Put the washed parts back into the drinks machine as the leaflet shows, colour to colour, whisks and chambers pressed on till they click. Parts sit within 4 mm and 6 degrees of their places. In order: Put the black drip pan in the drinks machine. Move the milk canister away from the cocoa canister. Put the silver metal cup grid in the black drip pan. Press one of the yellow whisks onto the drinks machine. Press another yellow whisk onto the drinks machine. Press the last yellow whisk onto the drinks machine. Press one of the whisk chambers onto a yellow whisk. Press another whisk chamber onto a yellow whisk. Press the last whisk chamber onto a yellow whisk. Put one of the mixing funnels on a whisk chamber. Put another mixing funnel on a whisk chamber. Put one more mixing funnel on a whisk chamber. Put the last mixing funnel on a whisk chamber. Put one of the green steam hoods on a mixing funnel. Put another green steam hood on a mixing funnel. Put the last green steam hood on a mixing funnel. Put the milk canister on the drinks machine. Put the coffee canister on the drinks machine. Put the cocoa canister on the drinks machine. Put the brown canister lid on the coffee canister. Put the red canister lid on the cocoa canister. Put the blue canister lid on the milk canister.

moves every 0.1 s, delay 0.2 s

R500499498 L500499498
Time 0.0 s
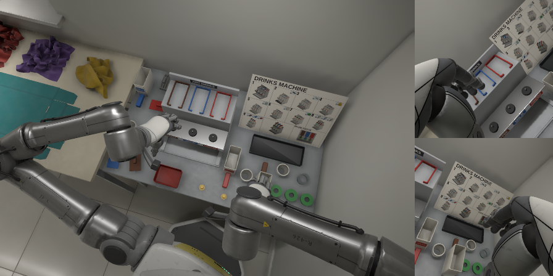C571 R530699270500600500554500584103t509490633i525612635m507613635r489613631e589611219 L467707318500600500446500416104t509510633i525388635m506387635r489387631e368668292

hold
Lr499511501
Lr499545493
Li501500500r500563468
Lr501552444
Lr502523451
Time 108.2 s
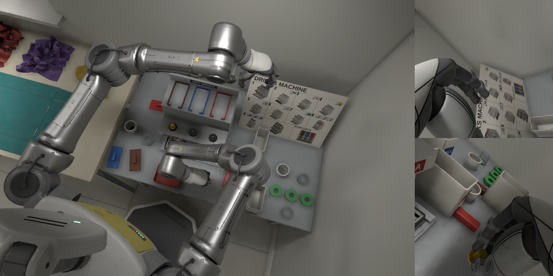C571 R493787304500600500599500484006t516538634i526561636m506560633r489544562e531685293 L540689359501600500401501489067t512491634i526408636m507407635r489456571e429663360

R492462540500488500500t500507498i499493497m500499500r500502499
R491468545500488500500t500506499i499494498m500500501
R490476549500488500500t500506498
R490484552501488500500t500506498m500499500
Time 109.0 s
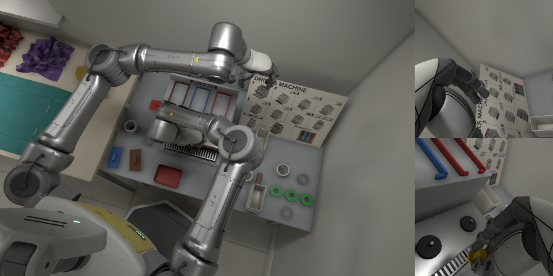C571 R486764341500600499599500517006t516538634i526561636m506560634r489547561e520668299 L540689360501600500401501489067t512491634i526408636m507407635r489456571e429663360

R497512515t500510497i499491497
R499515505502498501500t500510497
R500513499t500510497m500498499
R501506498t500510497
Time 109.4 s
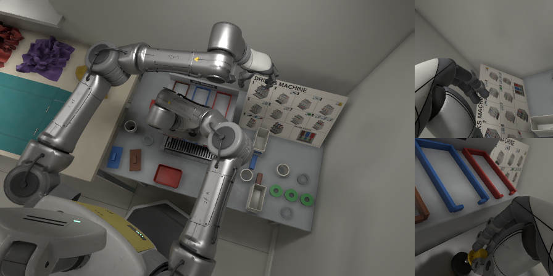C571 R484767352501600499597500524006t516538634i526561636m506559634r489547561e516672301 L540689360501600500401501489067t512491634i526408636m507407635r489456571e429663360

Rt500510497
R500499499t500510497
Rt500510497
R500501498499500498500t500510497
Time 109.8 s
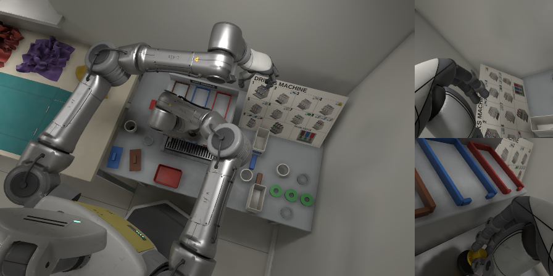C571 R484769352500600500597500524006t516538634i527561636m506559634r489547561e516673301 L540689360501600500401501489067t512491634i526408636m507407635r489456571e429663360

R500503498499500495500t500510497
R499505498499500494500t500510497
R498505498t500510497
R500505498t500510497i497491497
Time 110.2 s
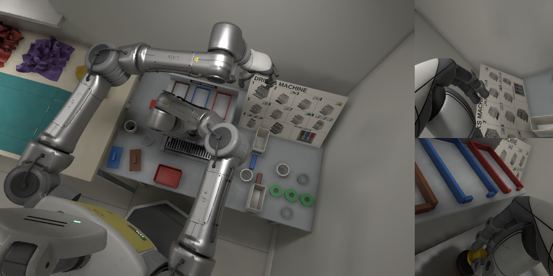C571 R484771352505600499597495524006t516538634i527561636m506559634r489547561e513674302 L540689360501600500401501489067t512491634i526408636m507407635r489456571e429663360

R500506499t500510497
R500505499t500509498
Rt499509498i498492497
Rt499509497
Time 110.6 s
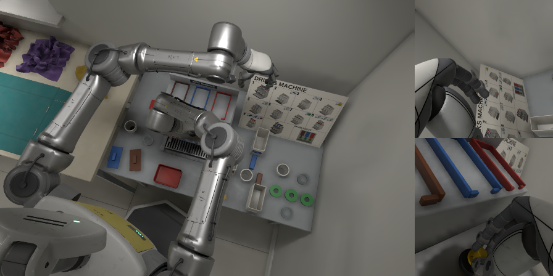C571 R484772352506600499597494524006t517538634i526561636m506559634r489547561e512676302 L540689359501600500401501489067t512491634i526408636m507407635r489456571e429663360

Rt499509497
Rt499509497
R499504498t499509498
R499507498t499509498
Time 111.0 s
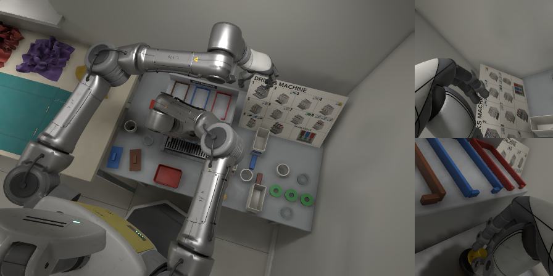C571 R484773352506600499597494524006t517538634i526561636m506559634r489547561e512676302 L540689359501600500401501489067t512491634i526408636m507407635r489456571e429663360

R499510498t499509498i498491497
R500511498t499509497
R500514498t499509497
R500517498t501510497i499493498
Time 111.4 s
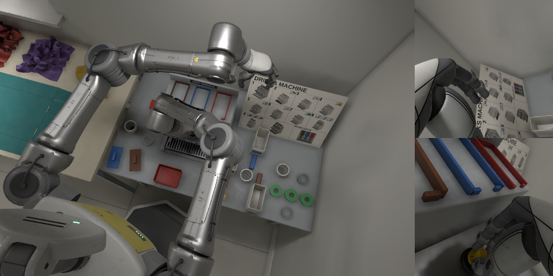C571 R484774352506600499597494524005t517538634i526561636m506559634r489547561e511677302 L540689359501600500401501489067t512491634i526408636m507407635r489456571e430663360

R499515498
hold
R499512498
R499508498
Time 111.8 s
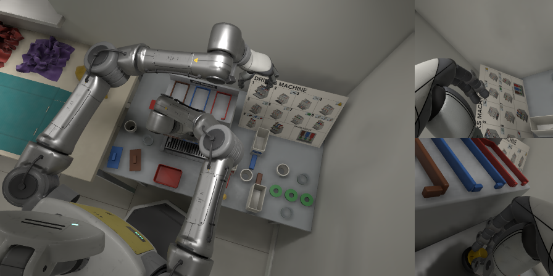C571 R484775352507600500597493524005t517538634i526561636m506559634r489547561e511678302 L540689359501600501401501489067t512491634i526408636m507407635r489456571e430663360

R499503498 L500500501
R499498498
R499496498
R499496498
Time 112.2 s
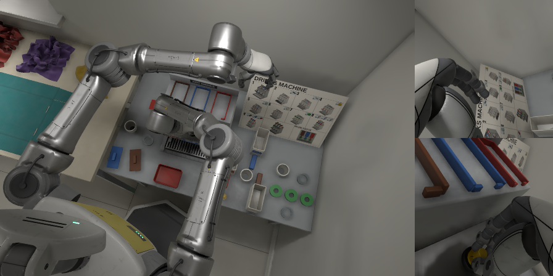C571 R484774352506600499597494524005t517538634i526561636m506559634r489547561e511677302 L540689360500600500401501489067t512491634i526408636m507407635r489456571e430663360

hold
hold
hold
Rt501509497i497492497m500496498
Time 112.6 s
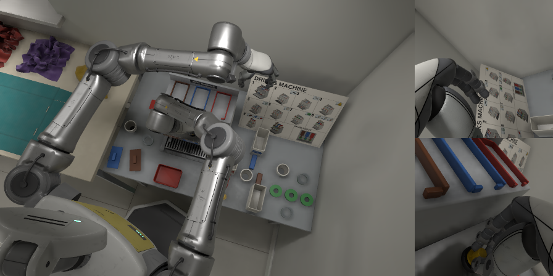C571 R484774352506600499597495524006t517539634i527562636m506560634r489547561e511677302 L540689360501600500401501489067t512491634i526408636m507407635r489456571e429663360

hold
Rt500505498i499496498m500498499
R500497498t500501500i501500500m499500500
Rt500499500m500501500
Ri500501500m500501500
Rt500499500m500502500
Rt500499500i500501500
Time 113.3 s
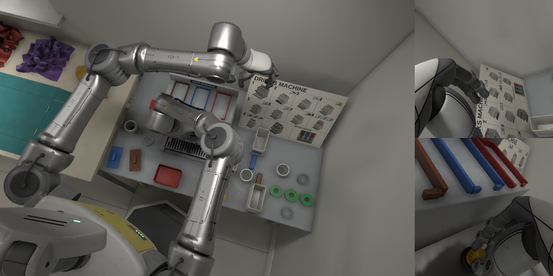C571 R484774352506600499597494524008t516537634i527564637m506561635r489547561e512676302 L540689359501600500401501489067t512491634i526408636m507407635r489456571e429663360

Rt499496500i500505500m500505500
Rt499492500i499510499m501508500r500498505
Rt499492500m501509501r500497507
Rt499495500i499505499r500497507
Rr500499505
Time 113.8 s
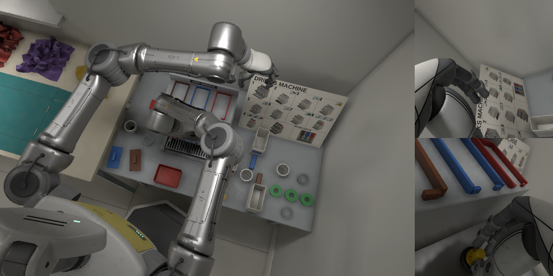C571 R484774352506600499597495524021t515532634i526571636m507568635r489545563e512676302 L540689360501600500401501489067t512491634i526408636m507407635r489456571e429663360

Ri500499500m500501500r500500504
R500496499m500501500
R499490499
R500483498
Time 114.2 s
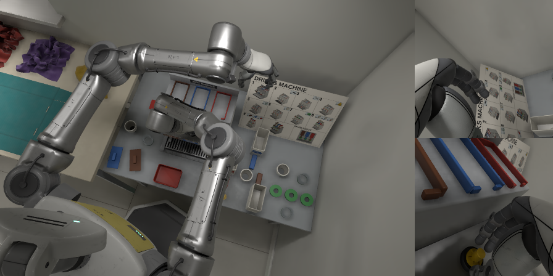C571 R484774352506600499597495524028t515528634i526573635m507572635r489543570e512676302 L540689360501600500401501489067t512491634i526408636m507407635r489456571e429663360

R501478496
R505483489
R511495478
R518508467
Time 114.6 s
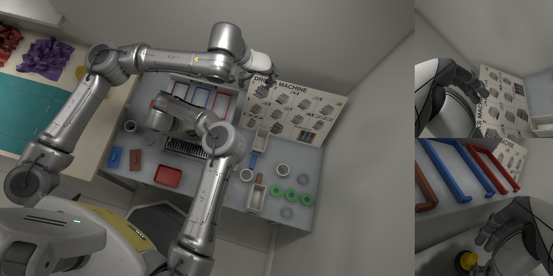C571 R484767351506600499597494524028t515528634i526573635m507573636r489544571e514670301 L540689360501600500401501489067t512491634i526408636m507407635r489456571e429663360

R523516460500501501500
R524521456
R524523455
R524523455500500501500
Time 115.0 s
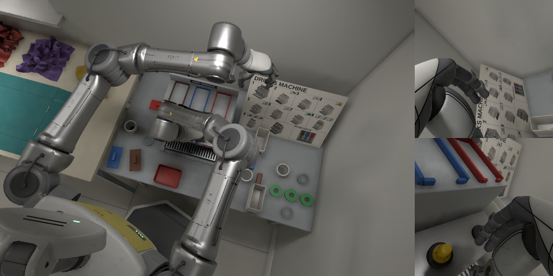C571 R492771337505600499597495524028t515528634i526573635m507573636r489544571e524671297 L540689360501600500401501489067t512491634i526408636m507407635r489456571e429663360

R524523455
R524522455500501501500
R524521454500501501500
R525521454500501501500
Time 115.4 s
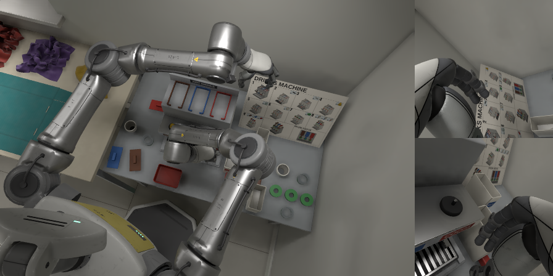C571 R502781319504600500597497524028t515528634i526573635m507573636r489544571e535675291 L540689359501600500401501489067t512491634i526408636m507407635r489456571e429663360

R525521454499501501500
R524520456499501501500
R522519459500501501500
R519518463
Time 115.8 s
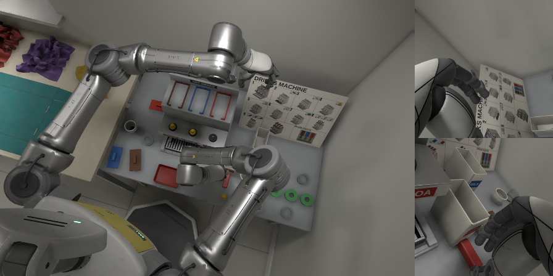C571 R512790301501600500597499522028t515528634i526573635m507573636r489544571e545680283 L540689359501600500401501489067t512491634i526408636m507407635r489456571e429663360

R515518470
R510516480500500500500
R505515489
R502511496
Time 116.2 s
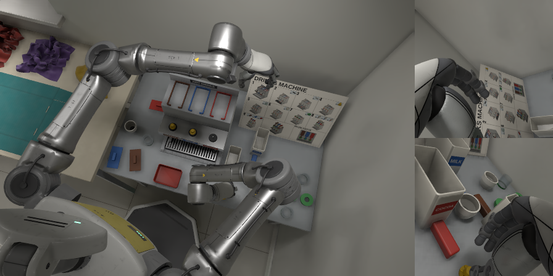C571 R520798287500600500598500522028t515528634i526573635m507573636r489544571e551686277 L540689359501600500401501489067t512491634i526408636m507407635r489456571e429663360

hold
hold
hold
hold
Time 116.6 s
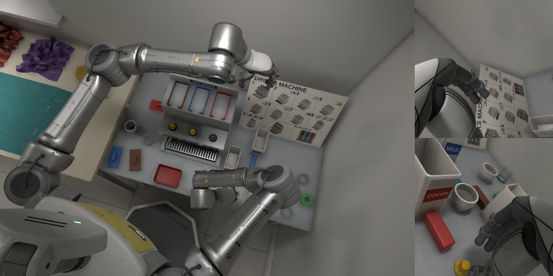C571 R521802285500600500598500522028t515528634i526573635m507573636r489544571e551689277 L540689359500600500401501489067t512491634i526408636m507407635r489456571e429663360

R498507500
R498515500
R498521500
R499523499
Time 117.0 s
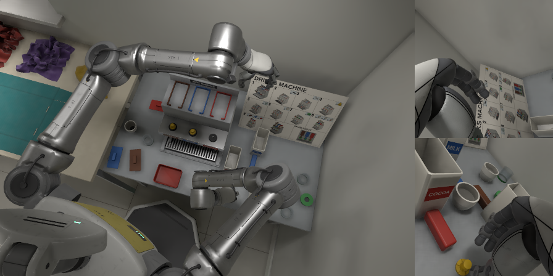C571 R520804285500600500598500522028t515528634i526573635m507573636r489544571e550691277 L540689359501600500401501489067t512491634i526408636m507407635r489456571e429663360

R499521499
R499516499500500500500
R499508499
hold
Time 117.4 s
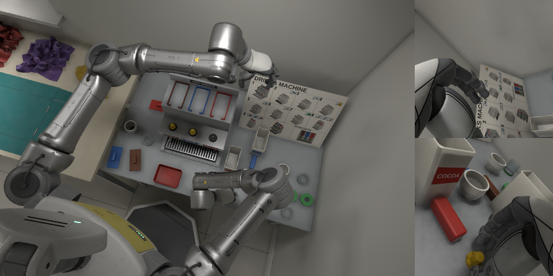C571 R520813285500600500598500522028t515528634i526573635m507573636r489544571e548699277 L540689359500600500401501489067t512491634i526408636m507407635r489456571e429663360

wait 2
Rt501503500i500497500m500496500
Rt501505500i500495500m500494500
Ri500495500
Rt501504500i500495500m500494500
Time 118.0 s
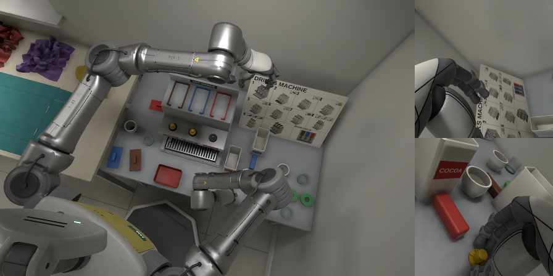C571 R520814285500600500598500522025t515530634i526571635m507571636r489544571e548699277 L540689359501600500401501489067t512491634i526408636m507407635r489456571e429663360

Rt501503500i500495500m500494500
Rt501503500i500495500m500494500
Rt501504500i500495500m500494499
Rt500499500i500495500m500500499
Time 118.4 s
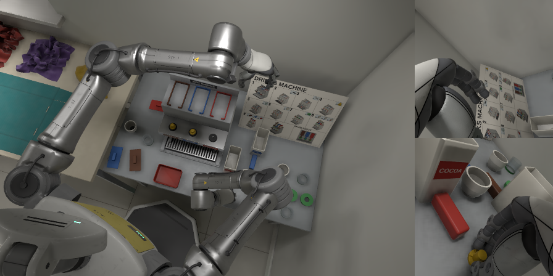C571 R520814285500600500598500522013t516534634i526564636m507564636r489544571e548699277 L540689359500600500401501489067t512491634i526408636m507407635r489456571e429663360

Ri500494500
Rt500501500i499497500m500498499
Rt501508498i499499499m500496499
Rt501510498i499499499m500495499r500500497
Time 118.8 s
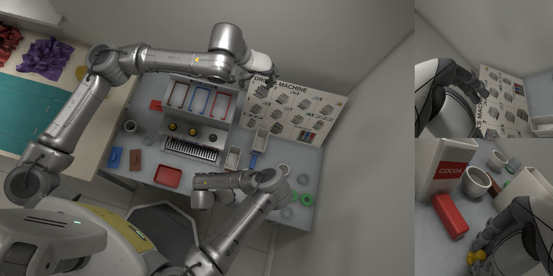C571 R520814285500600500598500522011t516533634i526559636m507563635r489544571e548699277 L540689359500600500401501489067t512491634i526408636m507407635r489456571e429663360

R499495500t501507498m500497499
R499487500i499496498r500500497
R499477502500502500500t500506499i499495498m499497499r500500497
R499468506500505500500t500508498i499494498r500500497
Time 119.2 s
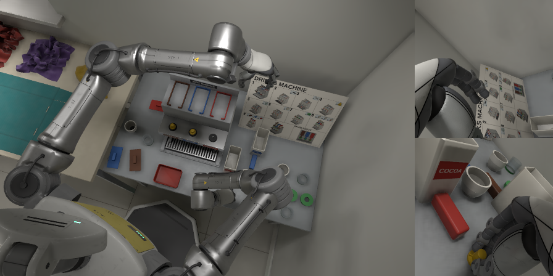C571 R520813285500600500598500522007t516536634i526561636m507560635r489544568e549697277 L540689359500600500401501489067t512491634i526408636m507407635r489456571e429663360

R497460512500508500500t501509498r500500497
R495454517500510500500t501510498m500497499r500501497
R494453521499511500500t500510497i498493497m500497498r500501497
R494453524499513500500t500510497m500496498r500501497
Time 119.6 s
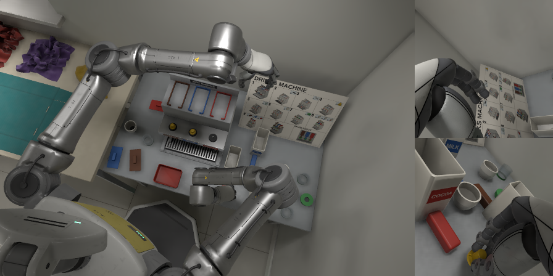C571 R520801288500600500599500516006t516537634i526560636m506558635r489544565e550689277 L540689359500600500401501489067t512491634i526408636m507407635r489456571e429663360

R493455528500514500500t500511496i498491497m500495498r500501498
R492457531500515500500t500511497m500496499r500501498
R491461535500515500500t500511497r500501499
R490466540500515500500t500511497r500501499
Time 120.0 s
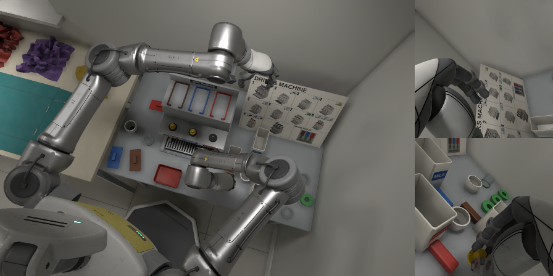C571 R518782298500600500600500498005t516537634i526561636m507558634r489545562e550676278 L540689359500600500401501489067t512491634i526408636m507407635r489456571e429663360

R489473544500515500500t500512496
R489479546500515500500t500512496
R489485548500515500500t500511497
R488490550501514500500t500511497
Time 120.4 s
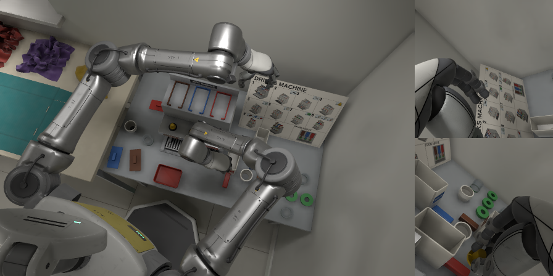C571 R513767316500600499596500474005t516537634i527560636m507558635r489546560e543669284 L540689359500600500401501489067t512491634i526408636m507407635r489456571e429663360

R488495548501512500500t500511497
R489497545501510500500t500511497
R492501535501508500500t500511497
R495507523501506500500t500511497
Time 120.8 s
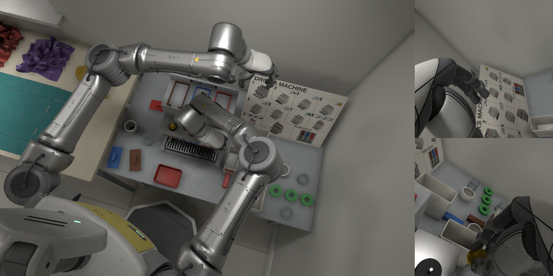C571 R509763337500600499590500455005t516537634i527560636m507558635r489546560e531673293 L540689360500600500401501489067t512491634i526408636m507407635r489456571e429663360

R498513510501503499500t500511496
R499515502501502499500t500511496
R500512499t500511497
R500505499501500500500t500511497
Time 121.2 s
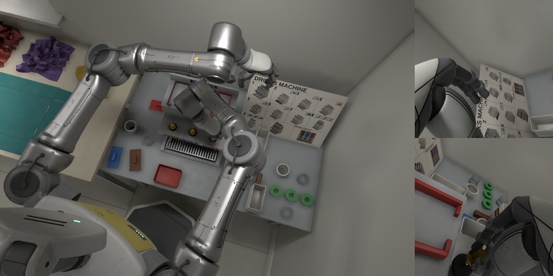C571 R507767346500600499586499449005t516537634i527560636m507558635r489546560e525678296 L540689360501600500401501489067t512491634i526408636m507407635r489456571e429663360

R500500499t500511497
Rt500511497
Rt500511497
R499501498500500499500t500511497
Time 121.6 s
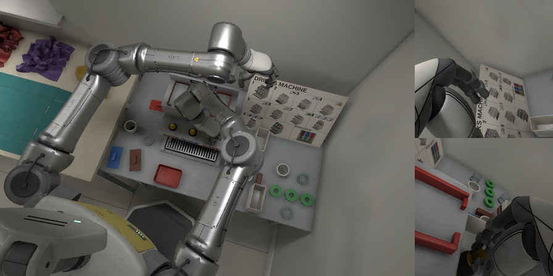C571 R507769346500600499586500448005t516537634i527560636m507557635r489546560e525679296 L540689359501600500401501489067t512491634i526408636m507407635r489456571e429663360

R499503498499500498500t500511497
R499505498499500497500t499511497
R499506499t499511497
R500506499t499511497
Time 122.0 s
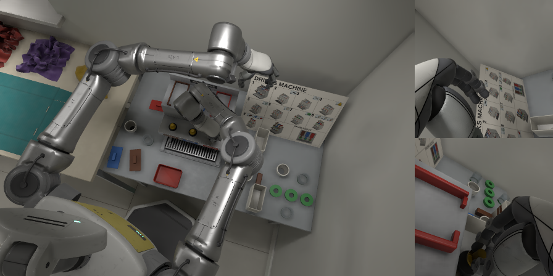C571 R507770345502600499586498448005t516537634i527560636m507557635r489546560e524680297 L540689359501600500401501489067t512491634i526408636m507407635r489456571e429663360

R500506498t499511497
R500505499t499511497i497491497
Rt499511497
Rt499511497
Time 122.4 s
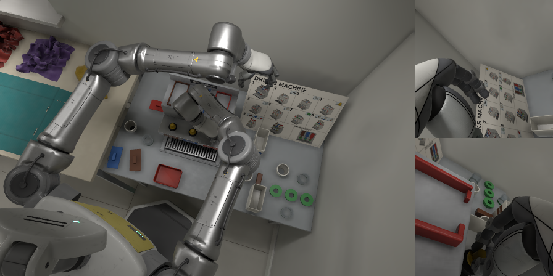C571 R507772345503600498585497448005t516537634i527560636m507557634r489546560e523682297 L540689359501600500401501489067t512491634i526408636m507407635r489456571e429663360

Rt499511496
Rt499511496
R499503499t499511496
R499506499t499511497m500498499
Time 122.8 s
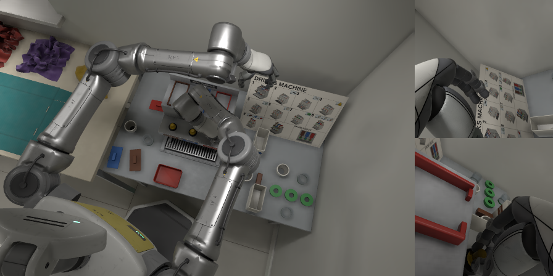C571 R507773345503600498585496448005t516537634i526560636m506557634r489546560e523682297 L540689359501600500401501489067t512491634i526408636m507407635r489456571e429663360

R499509499t499511497
R499512499t499511497
R499514499t498511497
R499514499t501512497i499492497m500496499
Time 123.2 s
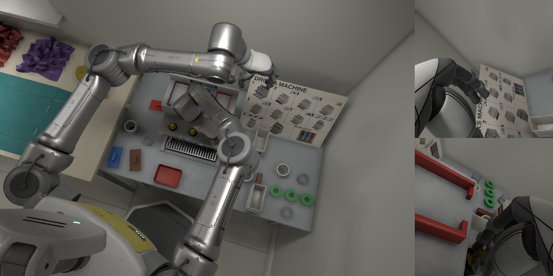C571 R507774345503600499585496448005t516537634i526560636m506557634r489546560e522683298 L540689359501600500401501489067t512491634i526408636m507407635r489456571e429663360

R499515499
hold
R499513500
R499508500
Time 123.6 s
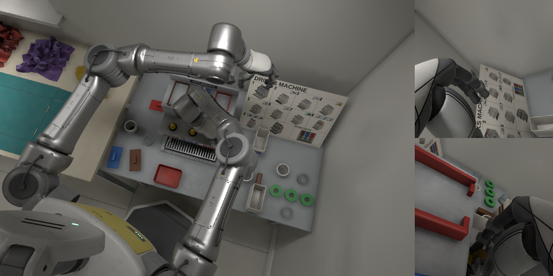C571 R507775345504600499585496448005t516537634i526560636m507557634r489546560e522684298 L540689359501600501401501489067t512491634i526408636m507407635r489456571e430663360

R500503499
R500498499
R499496499
hold
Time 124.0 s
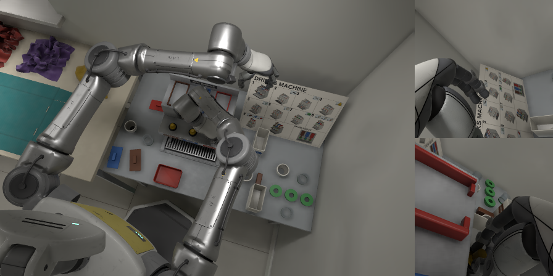C571 R507775345503600498585496448005t516537634i527560636m507557634r489546560e523683297 L540689360500600500401501489067t512491634i526408636m507407635r489456571e430663360

L498498497500500500500
hold
R500497499
hold
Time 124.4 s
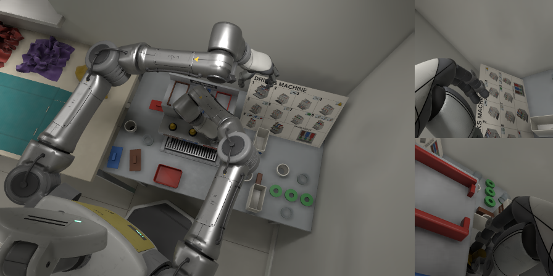C571 R507774345503600498585497448005t516538635i527561636m507557635r489546560e523683297 L540689360501600500401501489067t512491634i526408636m507407635r489456571e429663360

hold
Rt501506498i499496499m500498499
Rt500501500i500501500m500499500
Rt500499500m500501500
Ri500501500m500501500
Rt500499500i500501500m500501500
Ri500501500m500501500
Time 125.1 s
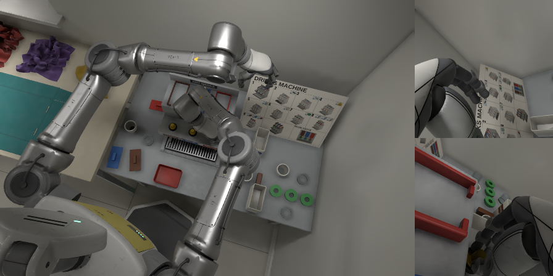C571 R507774345503600498585497448008t516536635i527562636m507558635r489546560e523682297 L540689359500600500401500489067t512491634i526408636m507407635r489456571e429663360

Rt499496499i500505499m500506499r500500501
Rt499493499i499508499m500513499r500498505
Rt499491500i499510500m500515500r500497507
Rt498490500i499511500m500513501r500498507
Rt498490500i499510500m500510501r500499506
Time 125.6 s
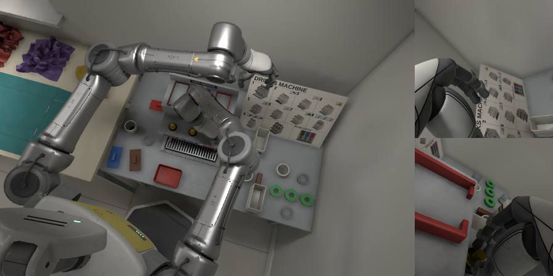C571 R507774345503600498585497448021t515530634i527568635m507568634r489545563e523682297 L540689359500600500401500489067t512491634i526408636m507407635r489456571e429663360

Rt498490500i500510500m500509500
Rt498489500i500511500m500510500
Rt498491500i500510500m500509500r500500501
Rm500506500
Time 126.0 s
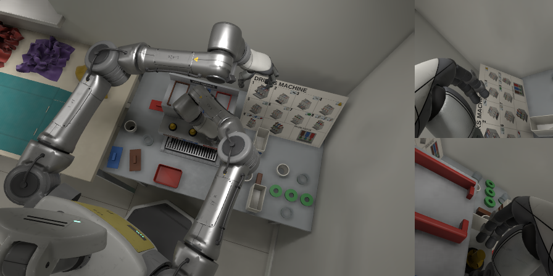C571 R507774345503600498585497448044t513520634i526580636m507581635r489543570e523682297 L540689359500600500401500489067t512491634i526408636m507407635r489456571e429663360

Rt500499500
hold
hold
R499496499
R499489499
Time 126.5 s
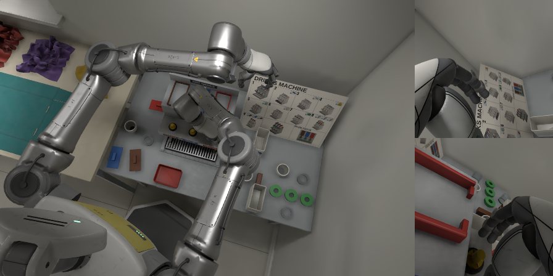C571 R507774345503600498585497448061t512512634i526590636m507590635r489543571e523682297 L540689359500600500401500489067t512491634i526408636m507407635r489456571e429663360

R501483497
R503479495
R510482489500502500500
R519490481500505500500
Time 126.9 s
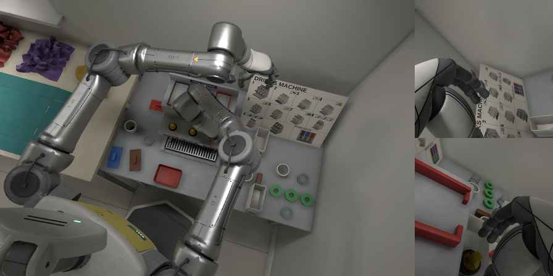C571 R507769345503600499586497448061t512512634i526590636m507590635r489543571e525678297 L540689360500600500401500489067t512491634i526408636m507407635r489456571e429663360

R530501472500507501500
R536508466500509501500
R539512463500511501500
R540513462500512500500
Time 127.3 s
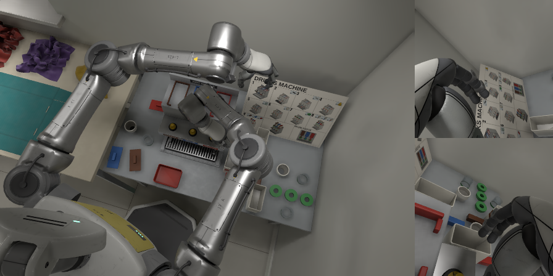C571 R516767337502600499582498442061t512512634i526590636m507590635r489543571e537676290 L540689360501600500401501489067t512491634i526408636m507407635r489456571e429663360

R540514462500513500500
R539514463500513500500
R539514463500513501500 L499499499
R539513463500513501500e527505469
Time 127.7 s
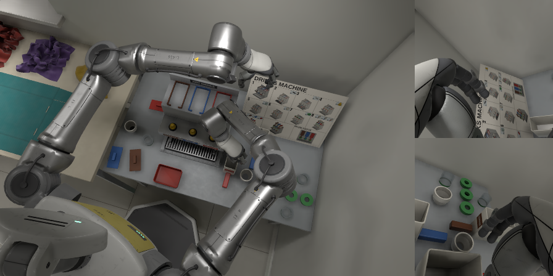C571 R533773321502600499570498429061t512512634i526590636m507590635r489543571e551678277 L540689359500600500401500489067t512491634i526408636m507407635r489456571e429663360

R539512463501513500500e524503470
R538512463501512500500
R538512463500511500500
R538512462500509500500
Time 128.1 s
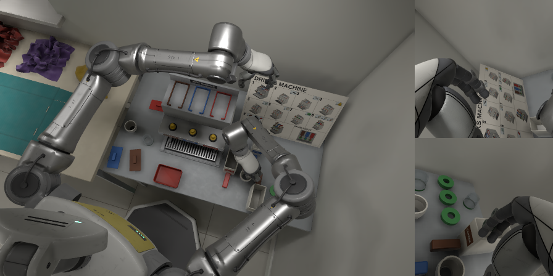C571 R547778308500600500558500419061t512512634i526590636m507590635r489543571e560679267 L540689359500600500401500489067t512491634i526408636m507407635r489456571e429663360

R539512463500506500500
R539512463
R539511463
R538511463
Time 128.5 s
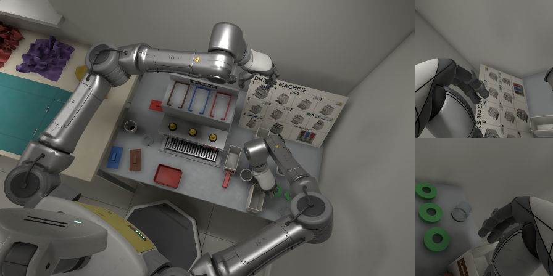C571 R563783293500600501547501412061t512512634i526590636m507590635r489543571e569680252 L540689359500600500401500489067t512491634i526408636m507407635r489456571e429663360

R537511464
R535511466
R531511470
R525511475
